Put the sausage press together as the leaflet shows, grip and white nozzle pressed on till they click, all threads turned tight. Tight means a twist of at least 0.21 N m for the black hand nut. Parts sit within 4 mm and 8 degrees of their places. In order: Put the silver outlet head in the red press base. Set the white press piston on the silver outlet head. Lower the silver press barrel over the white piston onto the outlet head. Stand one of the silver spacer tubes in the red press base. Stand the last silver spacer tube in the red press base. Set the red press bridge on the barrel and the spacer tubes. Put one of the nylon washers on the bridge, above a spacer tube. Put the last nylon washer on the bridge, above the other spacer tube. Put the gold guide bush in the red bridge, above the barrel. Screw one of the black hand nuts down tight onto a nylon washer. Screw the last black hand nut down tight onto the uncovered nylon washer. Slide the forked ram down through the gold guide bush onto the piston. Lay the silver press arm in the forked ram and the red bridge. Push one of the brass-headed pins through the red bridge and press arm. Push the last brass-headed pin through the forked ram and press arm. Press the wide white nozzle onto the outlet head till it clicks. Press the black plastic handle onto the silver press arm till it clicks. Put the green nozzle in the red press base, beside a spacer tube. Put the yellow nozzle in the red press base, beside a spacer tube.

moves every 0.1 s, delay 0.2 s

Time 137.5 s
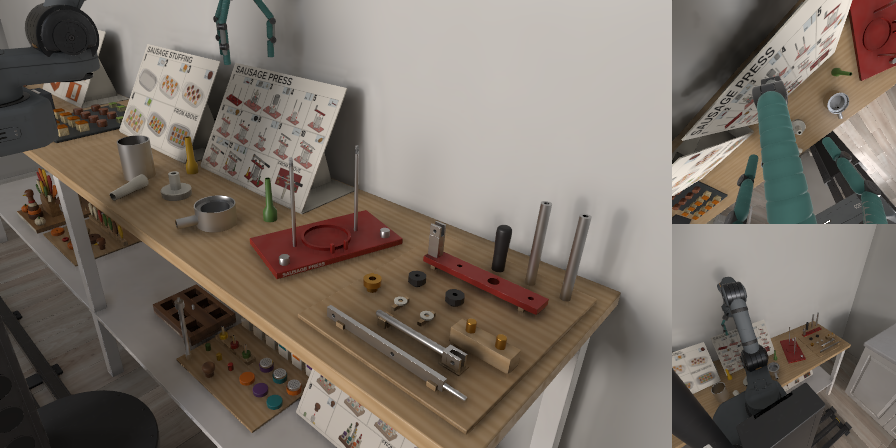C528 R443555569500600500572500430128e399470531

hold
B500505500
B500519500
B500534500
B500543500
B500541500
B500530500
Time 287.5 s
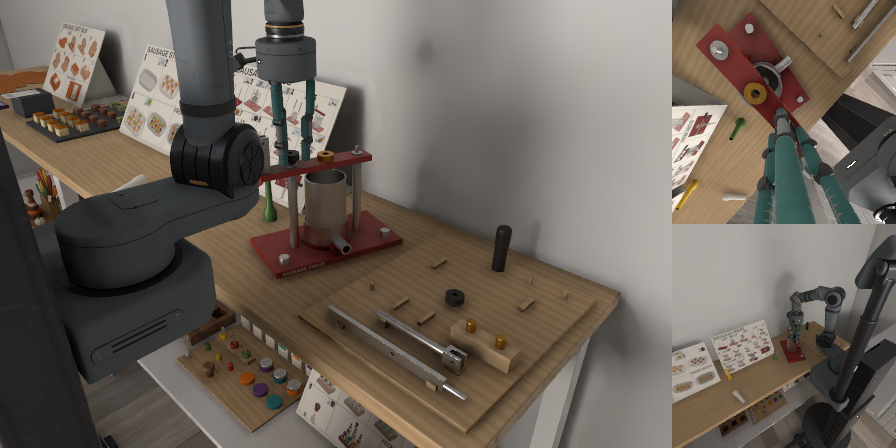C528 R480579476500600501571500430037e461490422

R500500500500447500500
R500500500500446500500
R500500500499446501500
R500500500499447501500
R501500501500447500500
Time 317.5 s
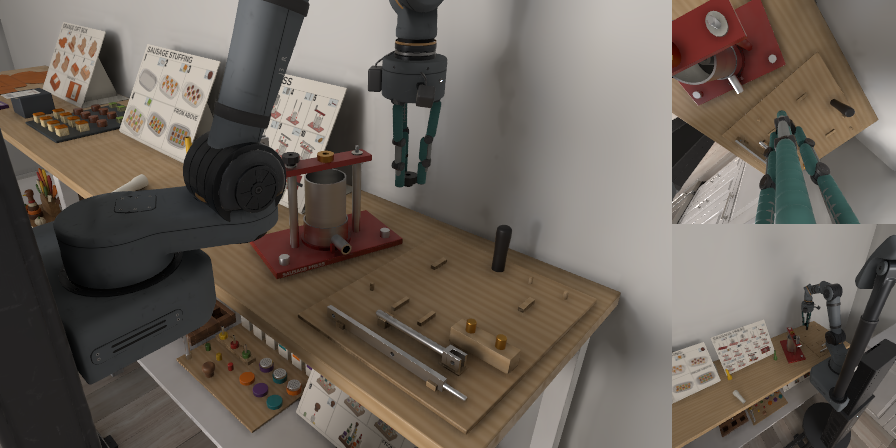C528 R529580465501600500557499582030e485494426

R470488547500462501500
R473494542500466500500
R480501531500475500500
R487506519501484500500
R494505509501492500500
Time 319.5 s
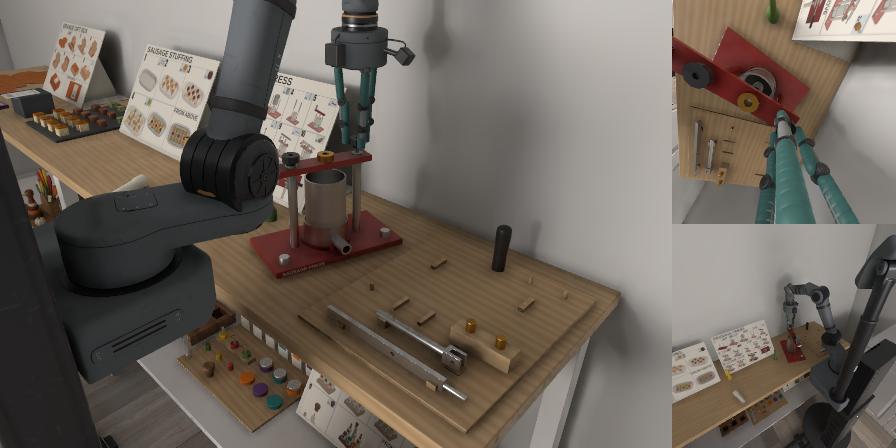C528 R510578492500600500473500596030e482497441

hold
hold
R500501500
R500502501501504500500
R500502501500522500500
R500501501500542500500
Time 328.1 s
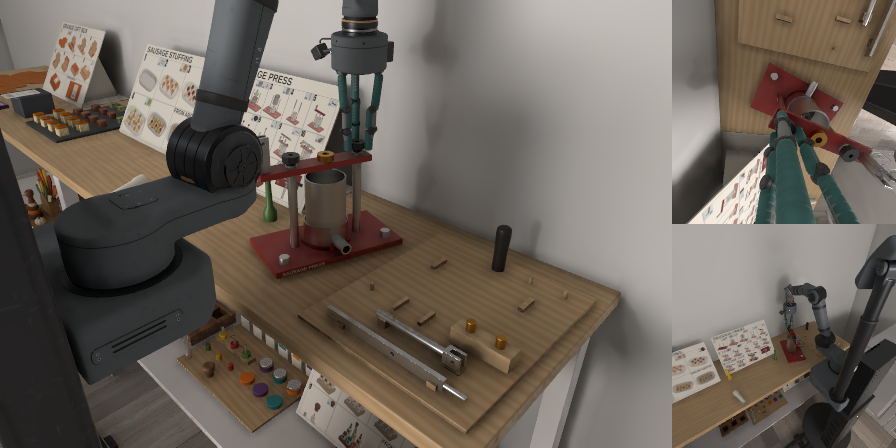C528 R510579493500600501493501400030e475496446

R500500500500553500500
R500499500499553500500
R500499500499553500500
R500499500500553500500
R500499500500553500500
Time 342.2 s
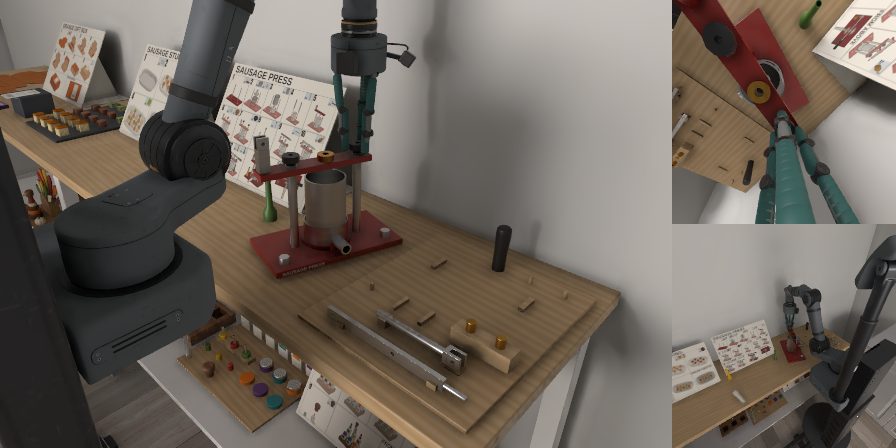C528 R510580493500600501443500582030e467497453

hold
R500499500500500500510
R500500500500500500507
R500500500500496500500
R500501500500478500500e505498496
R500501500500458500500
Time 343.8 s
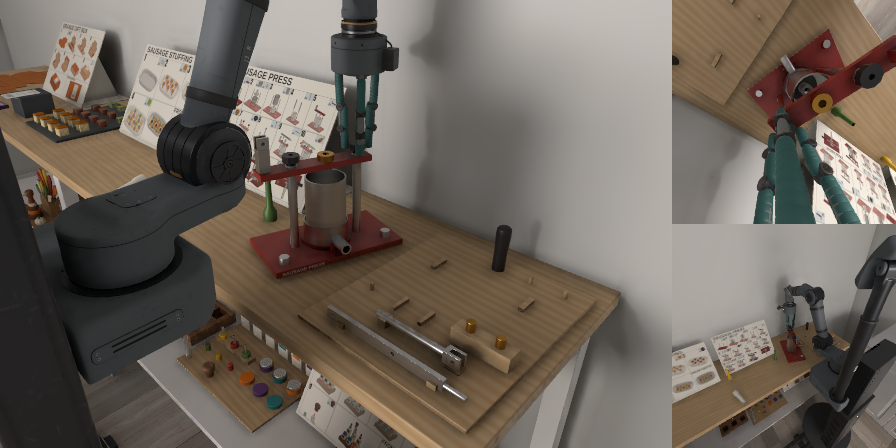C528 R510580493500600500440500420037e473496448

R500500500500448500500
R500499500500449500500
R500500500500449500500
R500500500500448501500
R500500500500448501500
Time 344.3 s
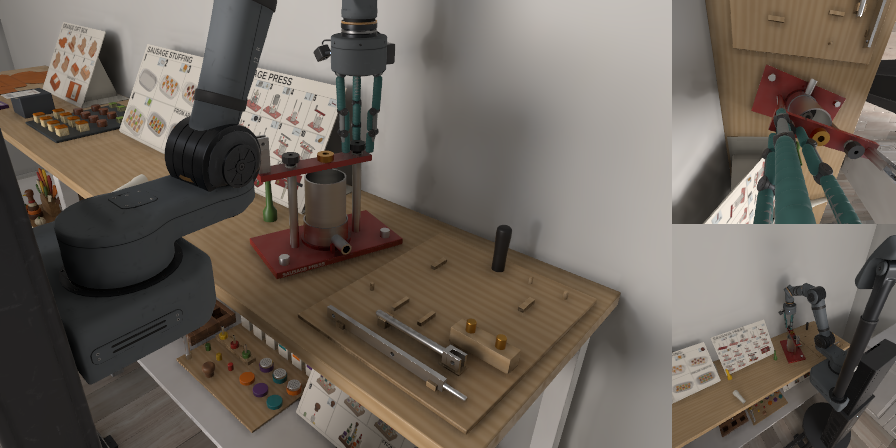C528 R510580493500600500524500403037e475496446

R501500500500448500500
R500500500500448500500
R500500500500448501500
R500500500500448501500
R500500500500448500500
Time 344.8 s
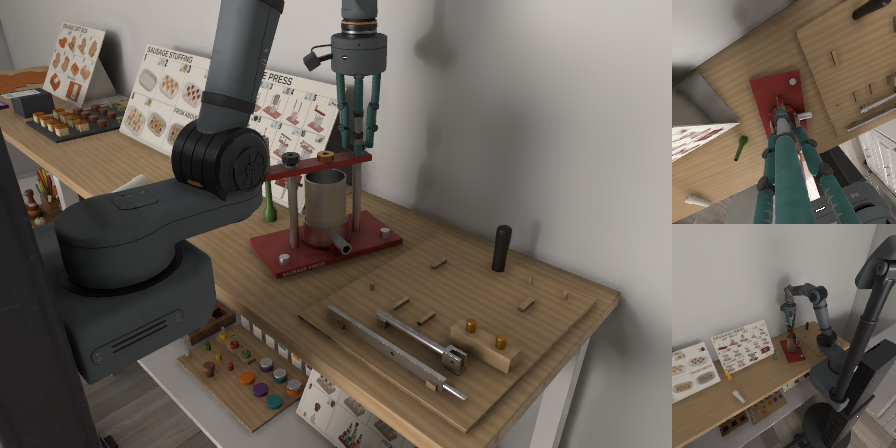C528 R510580493500600500594500467037e478496444

R500500500500448500500
R500500500500453500463
hold
R500500500500503500500
R500500500500528500500
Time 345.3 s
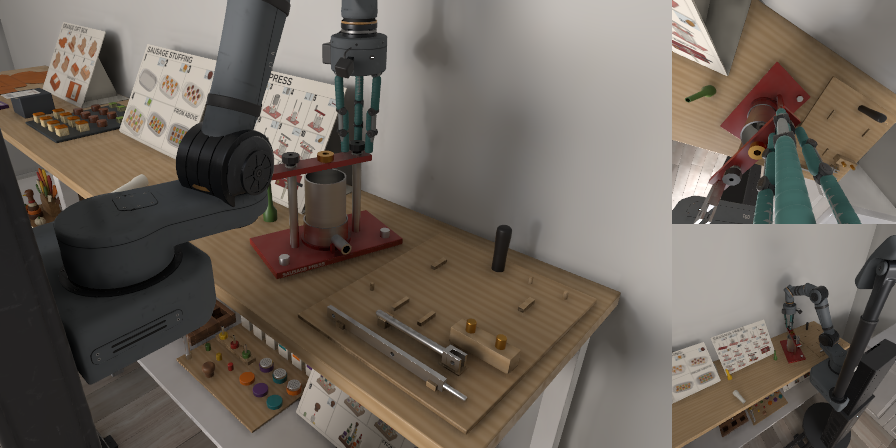C528 R510580492500600500584500554034e480497443

R500500500500544500500
R500500501500550500500
R500500501500552500500
R500500501501551500500
R500500501501551500500
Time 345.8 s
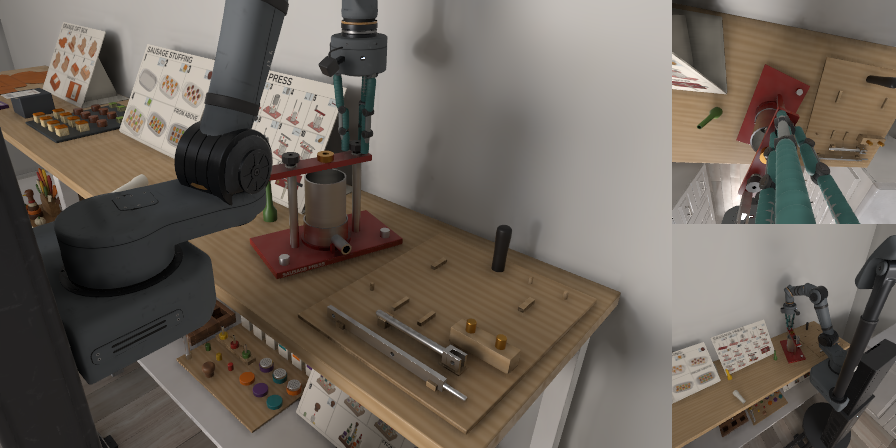C528 R510580492500600500600500491030e478496444

R501500501500552500500
R501500501500552500500
R501500501500552500500
R501500501500552500500
R501500501500551500500
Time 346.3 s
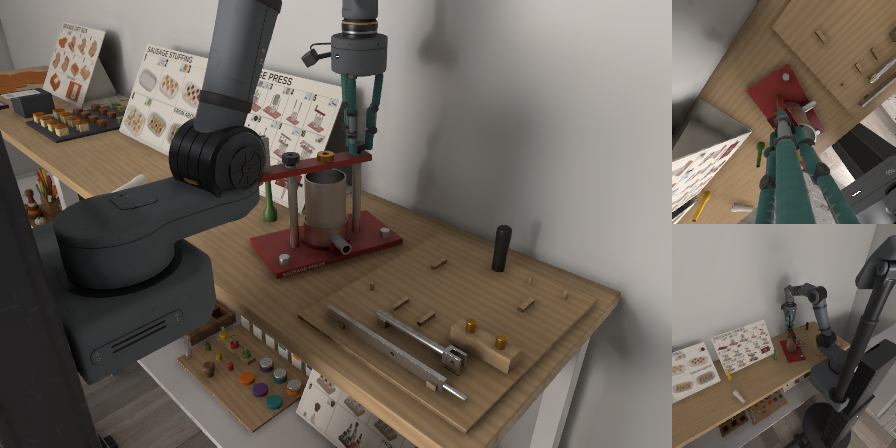C528 R510580492500600500548500412030e476496446

R501500501500551500500
R501500501500552500500
R501500501500552500500
R501500501500552500500
R501500501500553500500
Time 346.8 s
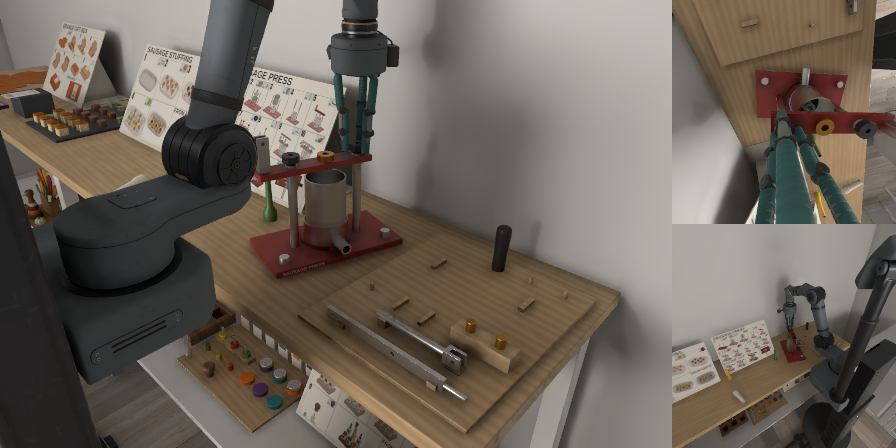C528 R510580492500600500454500411030e473496448

R501499500500553500500
R501499500500550500500
R501499500499534499500
hold
R500499499500505500500
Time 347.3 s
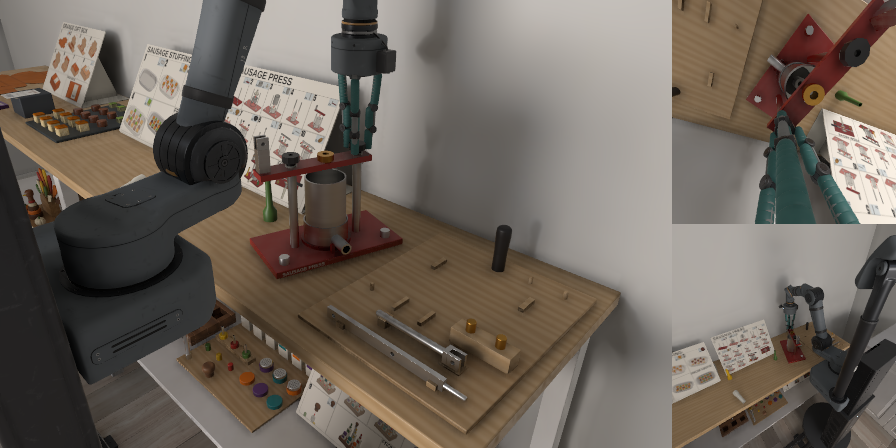C528 R510580493500600501402500479030e471496450

hold
hold
R500499500
hold
R500499500500509500500
R500499500500523500500
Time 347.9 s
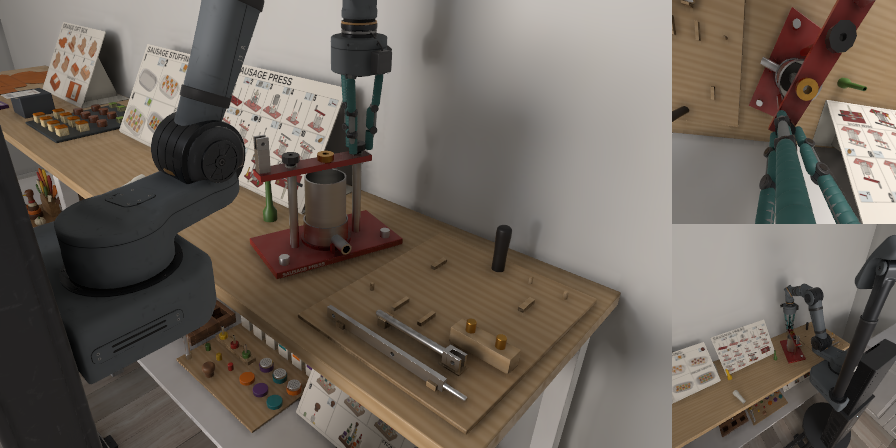C528 R510580493500600500401500485030e470496450

R500499500500534500500
R500499500500538500500
R501500501500528500500
R501500501500516500500
hold
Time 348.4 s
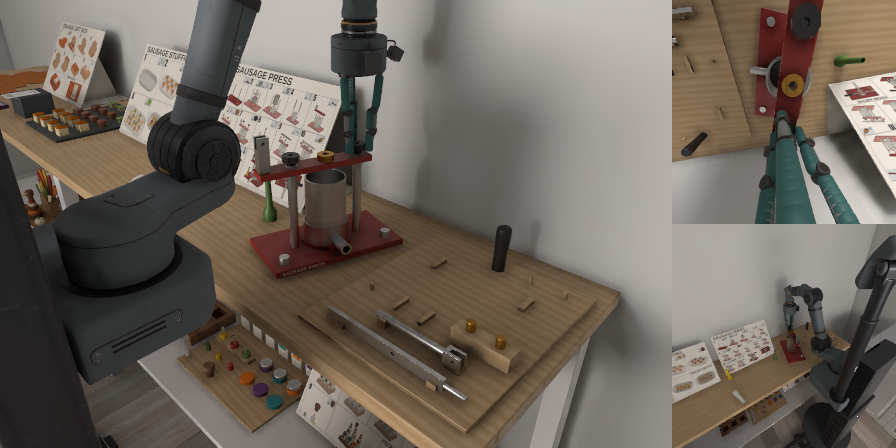C528 R510580492500600500405500533030e469496451

hold
R501500501501502500510
R501500500501501500507
hold
R500500500
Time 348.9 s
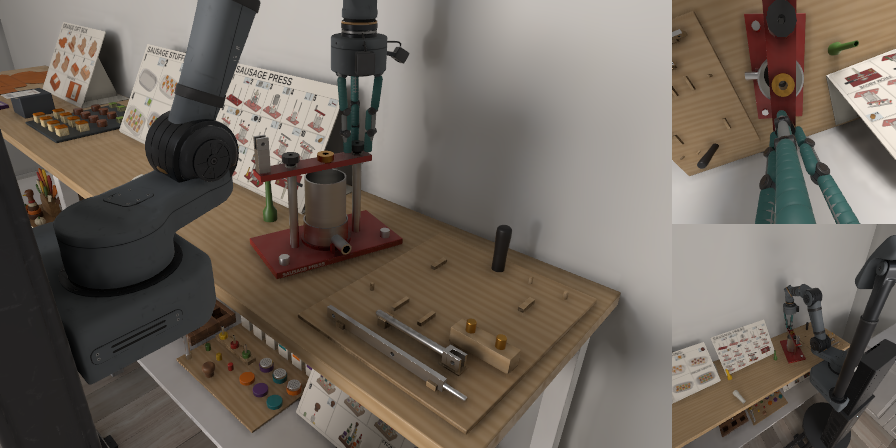C528 R510580493500600500407499537033e469496451

R500498500
R500490500
R500481499500499500496
R503481492501494501500
R507487482503487502500
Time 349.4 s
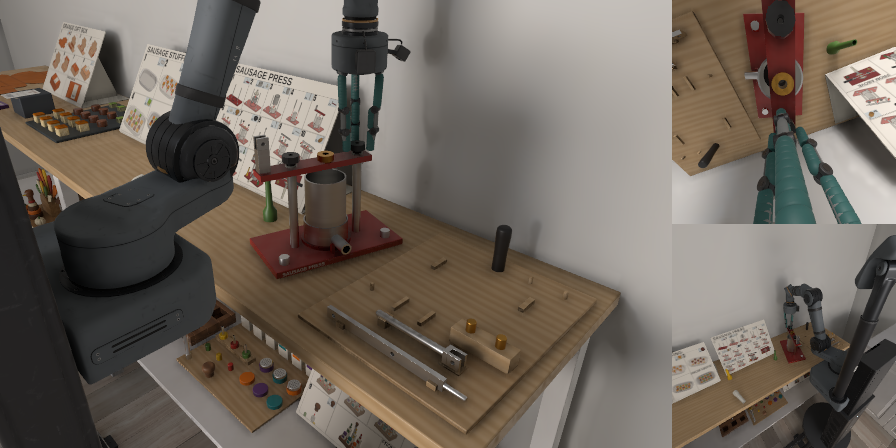C528 R511577492500600501407499537036e469496450

R512495467506475504500
R517500453509465506500
R520504446512460506500e523495455
R520508445514459504500
R520511444515459503500
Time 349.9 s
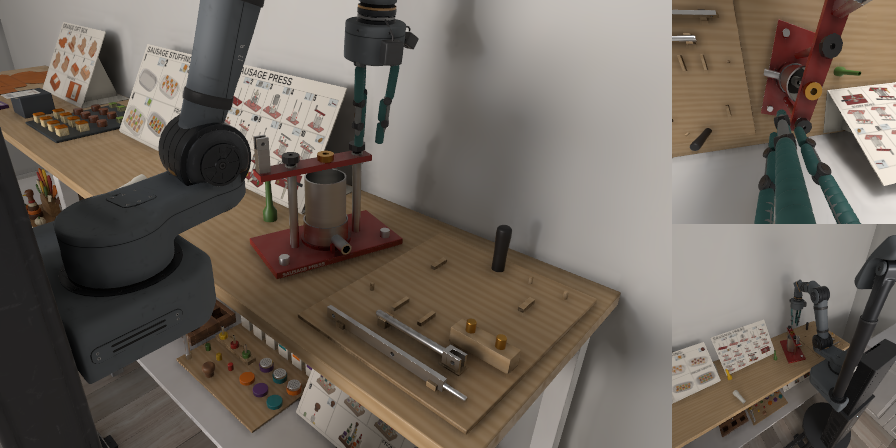C528 R518573473490599512401491486033e476493434

R519513445516459502500
R519517447517461500500
R519520447518462498500
R519523447519463497500
R518525449520465496500
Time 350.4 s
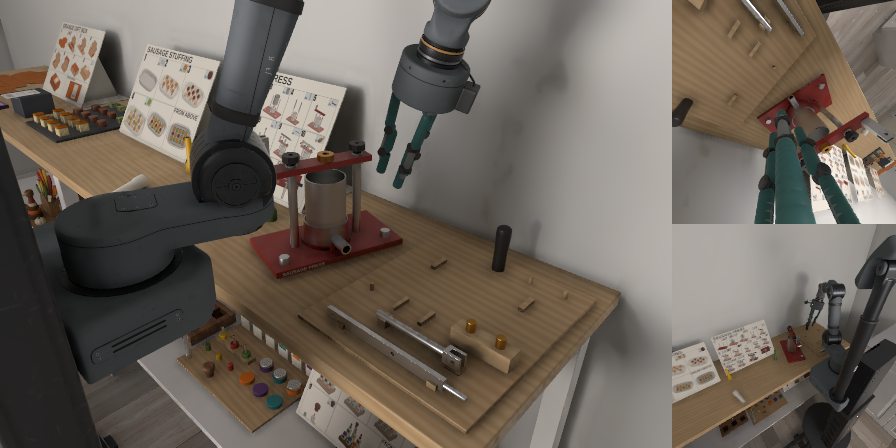C528 R528580446475593526433503426033e494495412

R518528450521466494500
R518530451521467493500
R517531453521470493500
R517533453522471492500
R516534454522472491500
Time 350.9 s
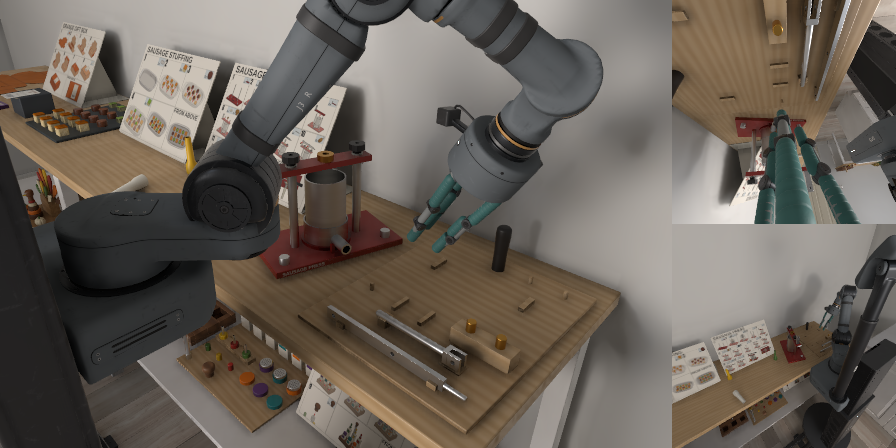C528 R538595418461583540491540409033e518508389

R515535456522474490500
R512531463520478490500
R509527471517483492500
R505522481512487494500
R502518488508491495500
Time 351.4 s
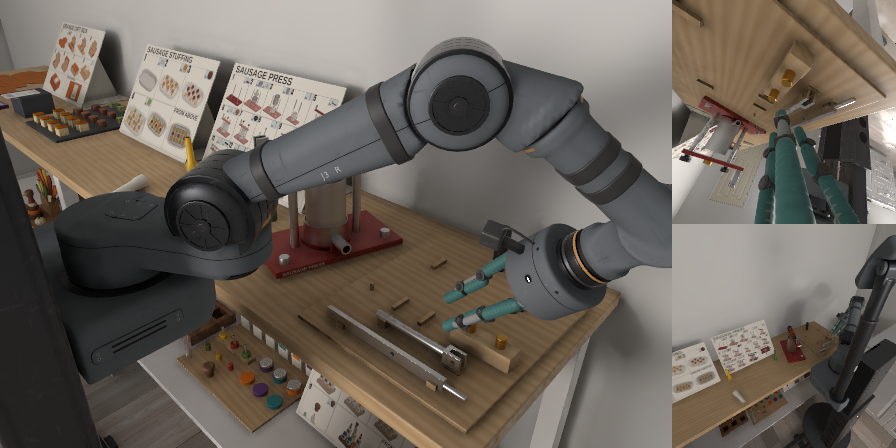C528 R547614394450570551540571442033e533534368

R501510495504495496500
hold
hold
hold
hold
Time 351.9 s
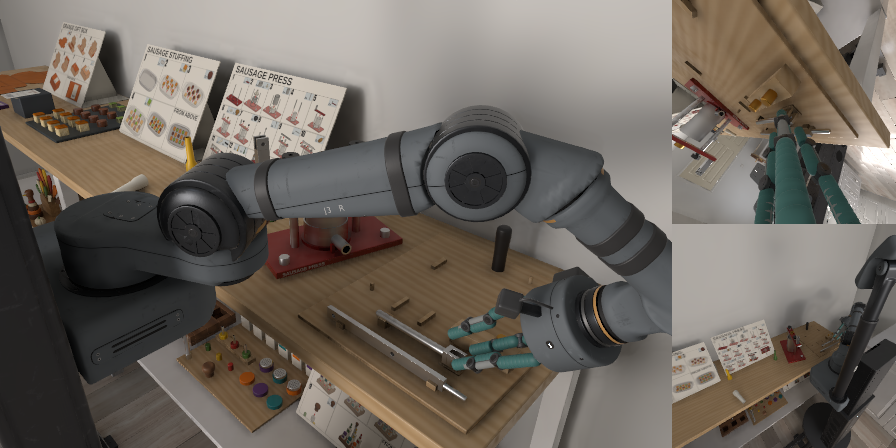C528 R547619391449568552548573451033e534541365

R497505504
R494510508
R493511510
R493510508
R496506504500500500500
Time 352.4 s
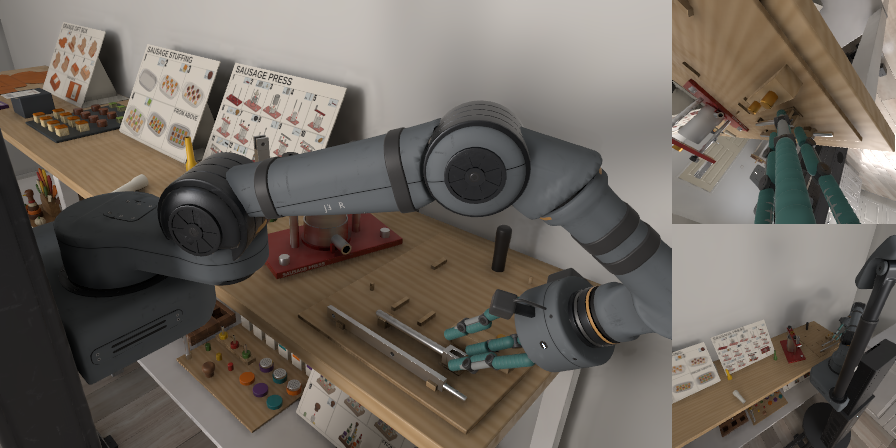C528 R545623394449568552548573451033e535540367

R499501501500500500467
R500500500
hold
R500501500
hold
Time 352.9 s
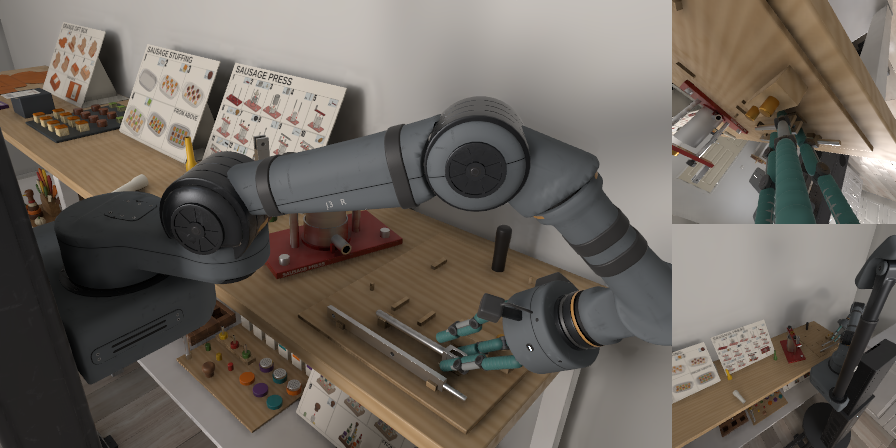C528 R544624395449568552548573451025e535540368

hold
hold
hold
R500499500
R500491500
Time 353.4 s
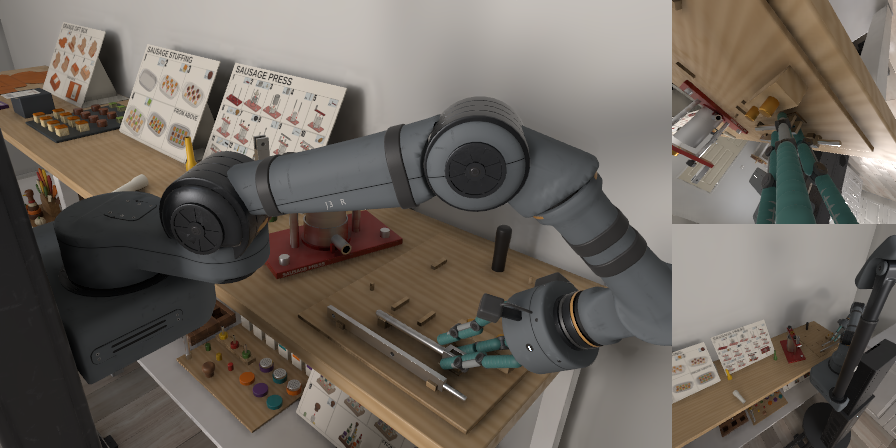C528 R544624395449568552548573451024e535540368

R499481501501500499500
R496474506502498495500
R492471513503497491500
R488465522505495484500
R484459529506492477500
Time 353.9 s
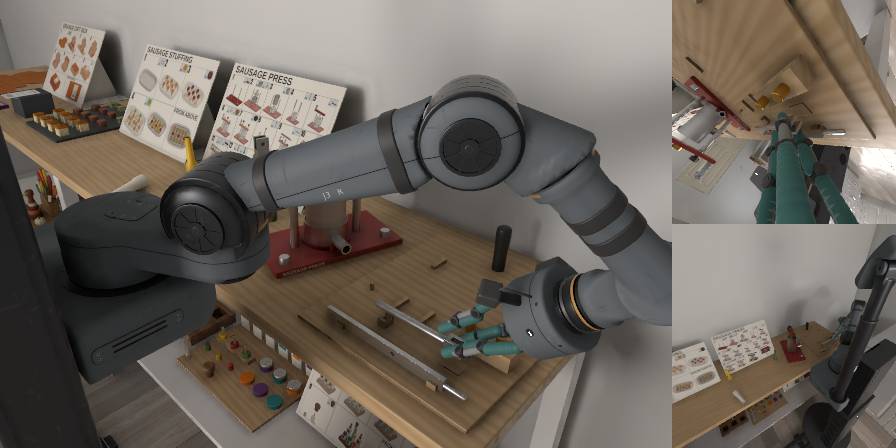C528 R542614397454572552555569454024e530527370

R481457532505490474500
R480457534505489474500
R480459534503489474500
R480459535502488473500
R480459535500487472500
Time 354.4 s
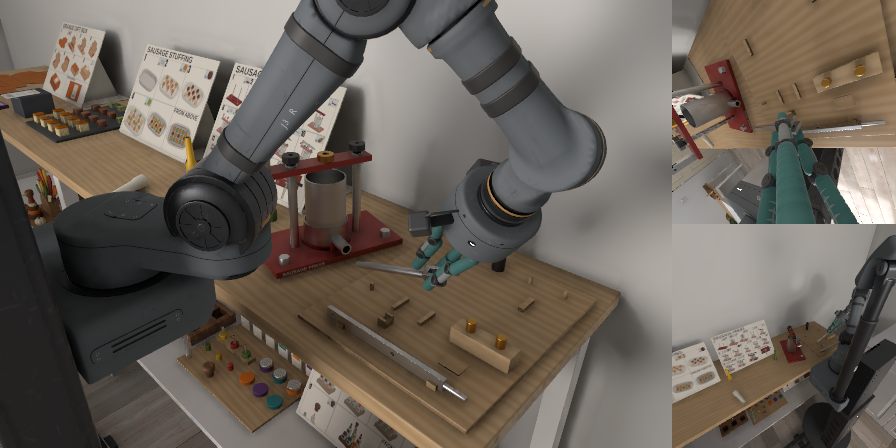C528 R534594413480582553586541469024e497496383

R481461533498487474500
R487473523499491483500
R494487512500495493500
R499493505500497497500
R499494505500498497500
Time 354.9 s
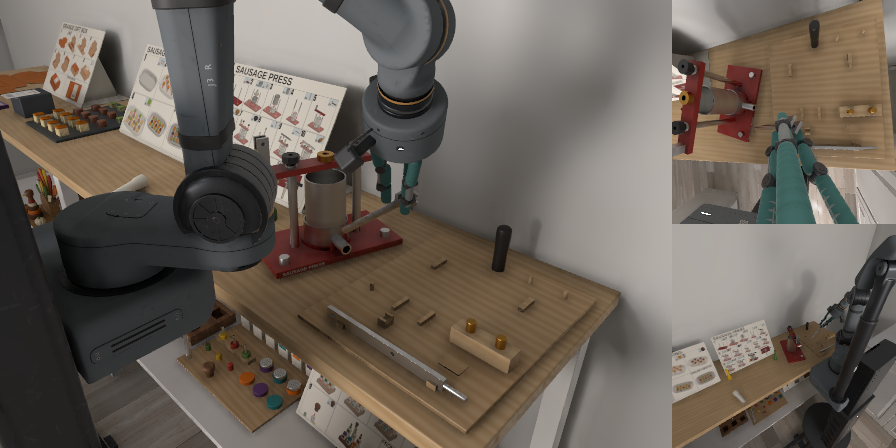C528 R524576428508586550599499486024e464490391

R496493506500498496500
R496493506499498496500e487502494
R497494505499498496500e489502489
R498494504499498496500e491501486
R499494503499498496500e495500476
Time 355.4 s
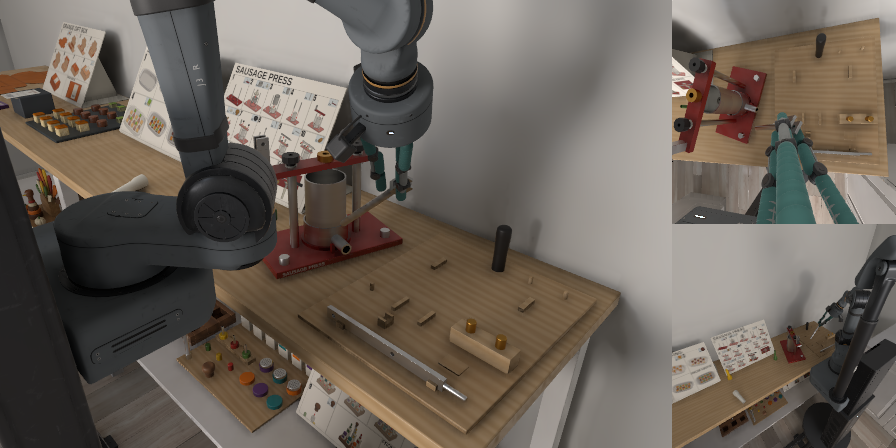C528 R523573431512586549599492491024e457491389

R498494503499498496500e499499466
R496493505501498496500e499499468
R495492506501498496500e496500479
R496492506500498496500e495501488
R496491508499498495500e496501485
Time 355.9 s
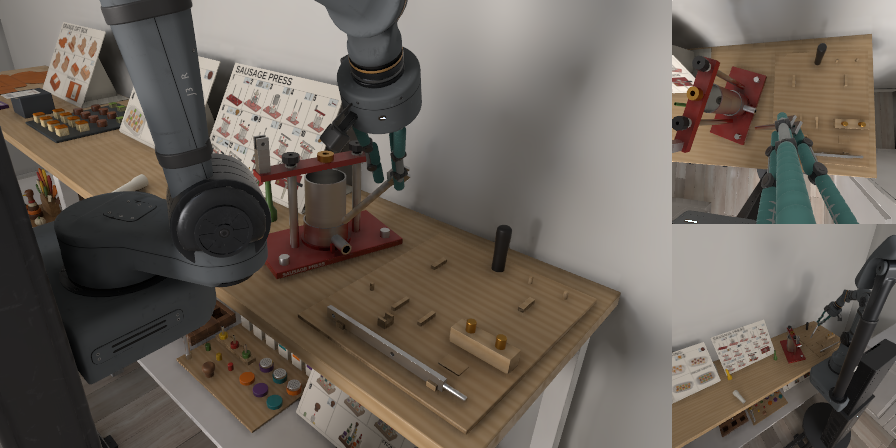C528 R521570434518586548598483495024e455491376

R494488512498497492500e498500479
R491484514497495490500e499500478
R490482515497495490500e501500482
R490483517497495490500e503500486
R486479523494493487500e511500490
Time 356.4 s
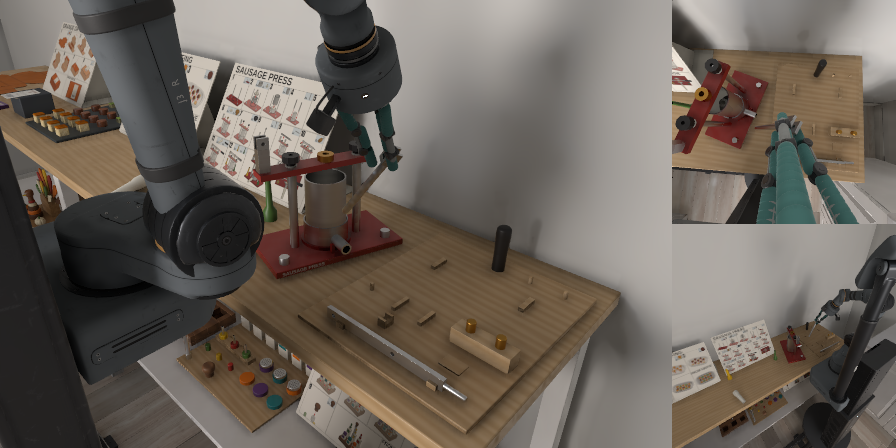C528 R518564439527585545595469501024e454491366

R481472532491491483500e521499498
R478468539490491481500e529498514
R477469543490492482500
R477474546492494485500
R475480548493495488500
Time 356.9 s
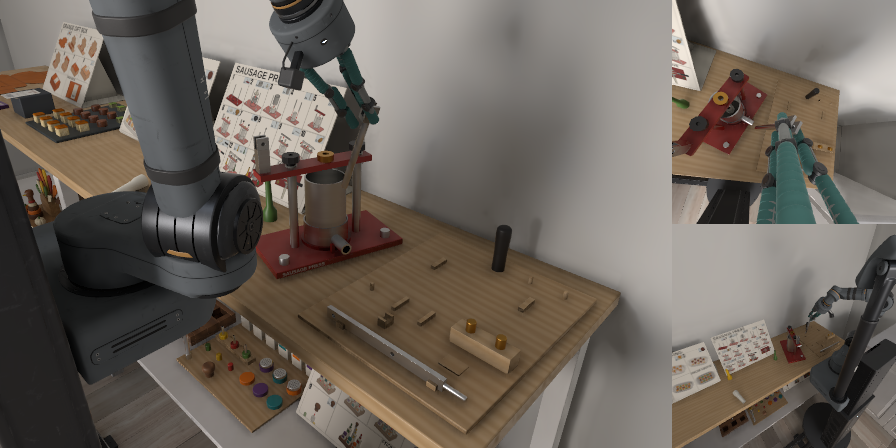C528 R508550455547580538580444519024e466491371

R475487546494496491500
R477493543495497493500
R483499533497498495500
R488505522498498496500
R494505510
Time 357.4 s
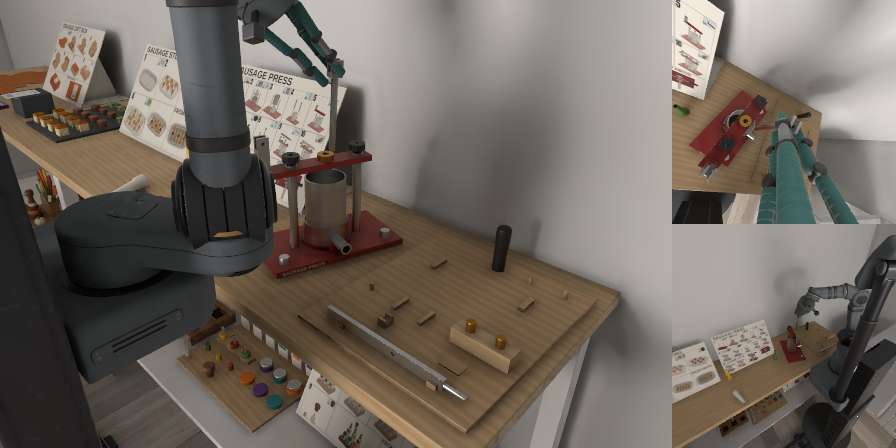C528 R495541479558574533567433532024e467491399

hold
R500500500
R500500500
hold
hold
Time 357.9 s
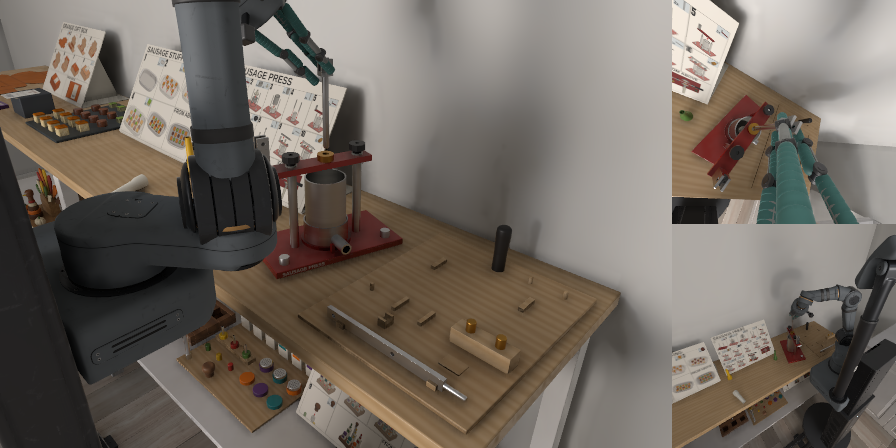C528 R493543483560573533565432533024e466491402

hold
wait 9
R500501499
R499503499500501500500
R499504500
R499504500
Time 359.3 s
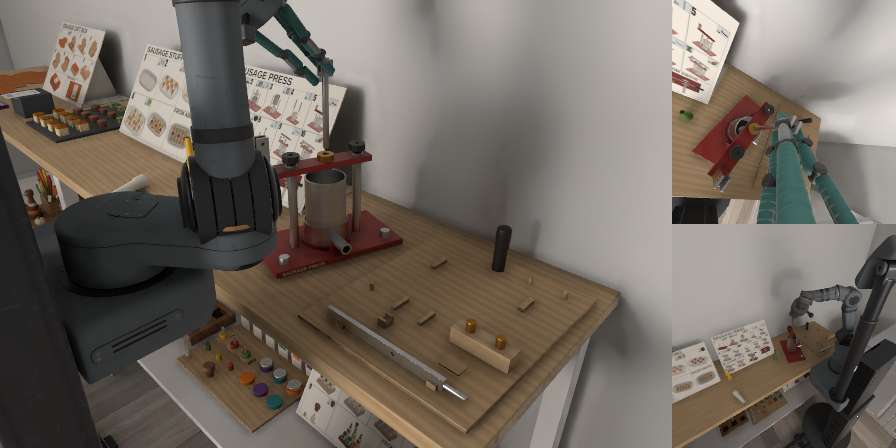C528 R493544482560573532565432533024e466491402

R500504500
R500504499
R500503499
R500503500
R500503500
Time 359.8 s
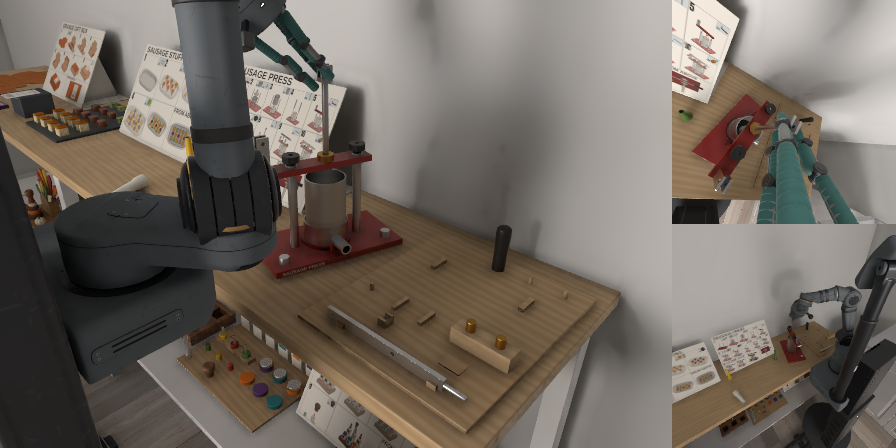C528 R493546482560573532566432533024e466491403

R500503500
hold
hold
hold
hold
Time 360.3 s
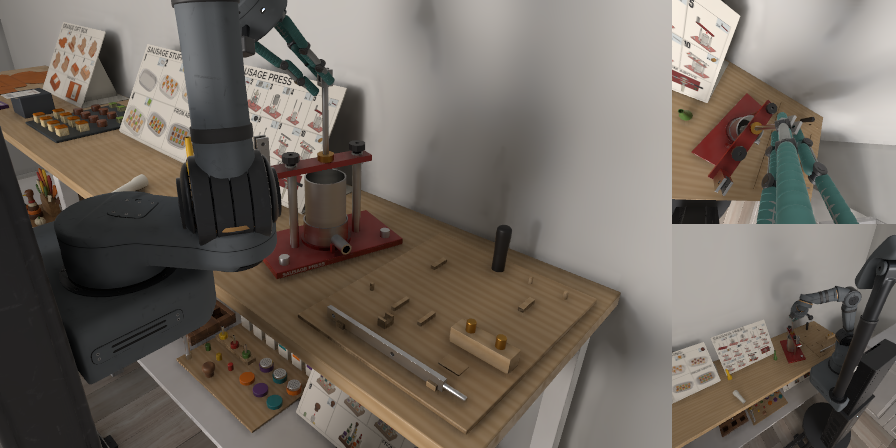C528 R493547483560573532566432533024e466491403

hold
R500509500
R499519500
R499526500
R500527500
R500528499
R500526499
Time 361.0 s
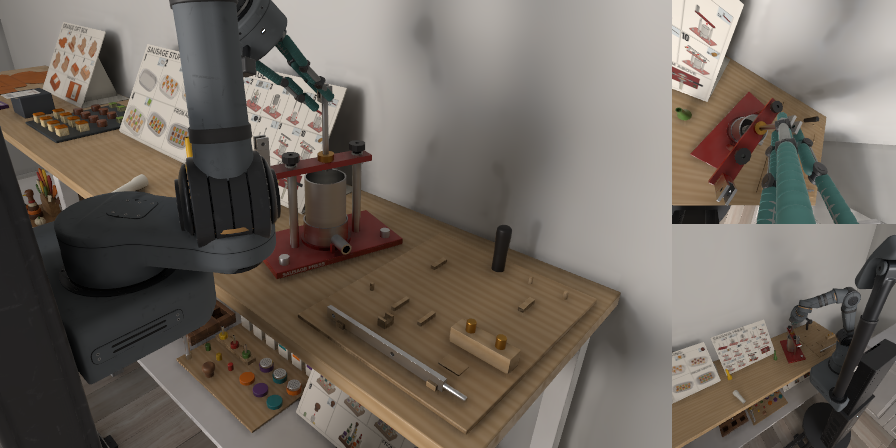C528 R493559483560573532565432533024e465492404

R499520500
R499512500
R500507499
R500505499
R500505500
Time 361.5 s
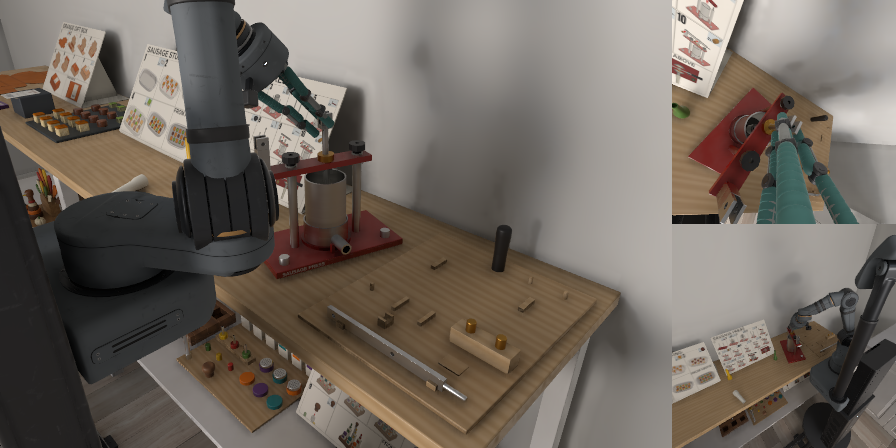C528 R493568483560573532565432533024e464493406

R500505500
hold
hold
hold
hold
hold
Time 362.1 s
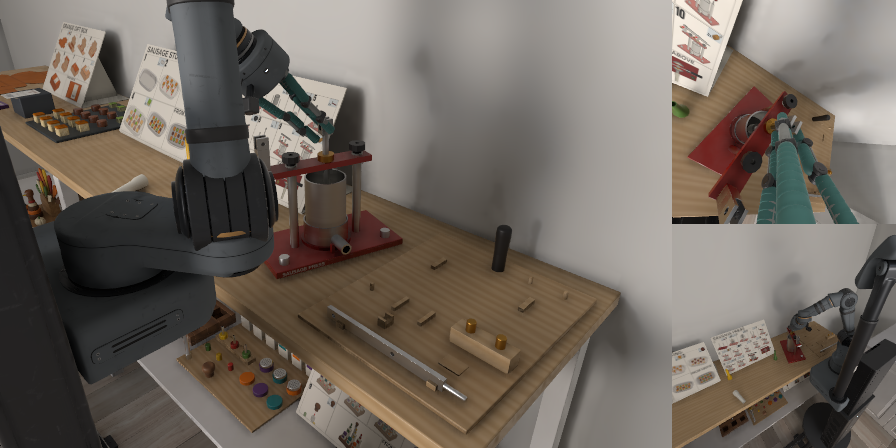C528 R493569483560573532565432533024e463493407

hold
R500504500
R500508500
R500510500
R500509500
R500505499
hold
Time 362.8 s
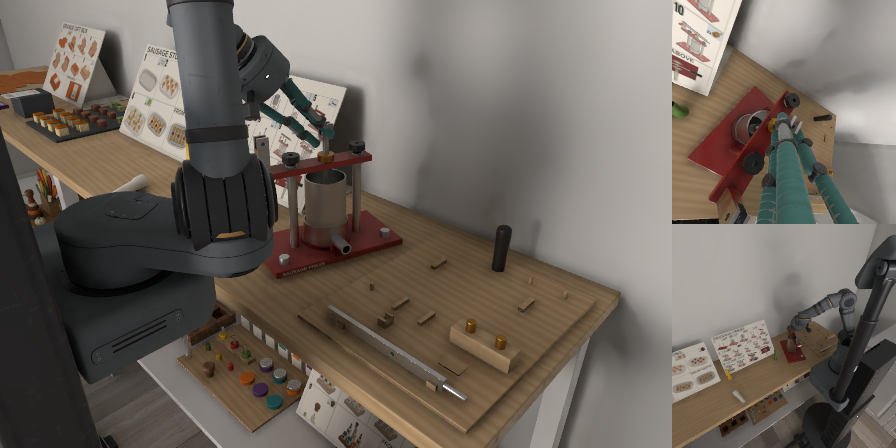C528 R493573483560573532565432533024e463493408

hold
R500501500
hold
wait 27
R500501500500500500510
R500501500500500500508
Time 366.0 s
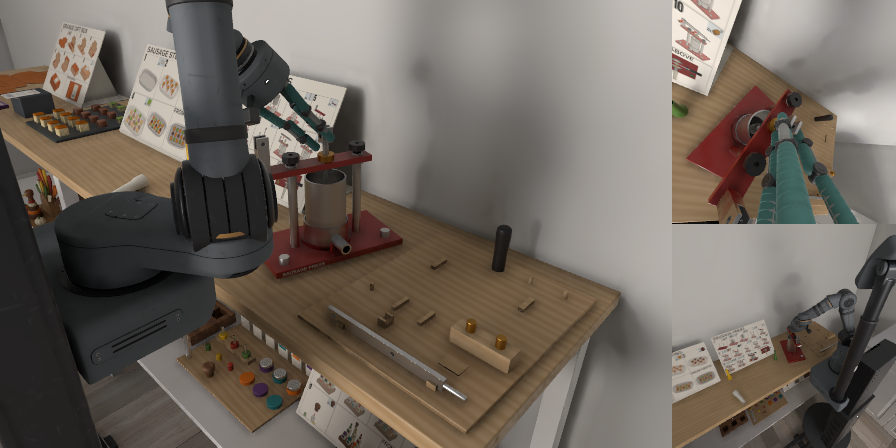C528 R493573483561573532565431533024e463493408

R500501500
hold
R496496498
R490488495
R488485491501502502500
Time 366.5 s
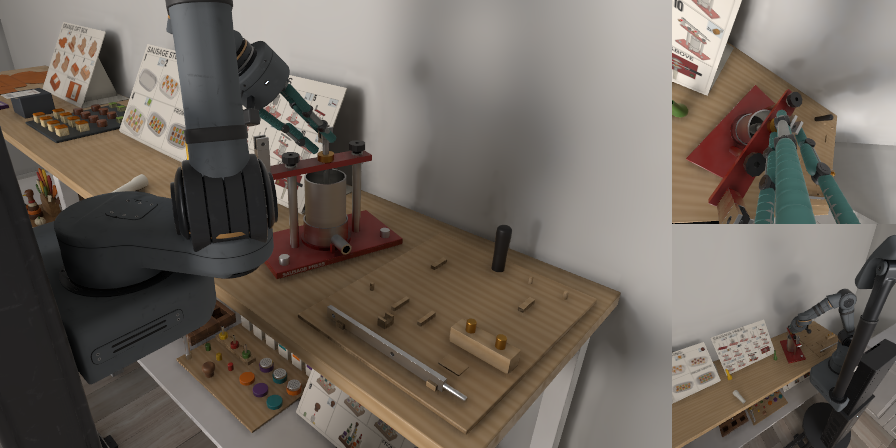C528 R492573483561573532565431533032e463493408

R491487488503505504500
R497493481507512508503e510494485
R503499472512522514500
R508505466515528519500
R512508461516532520500
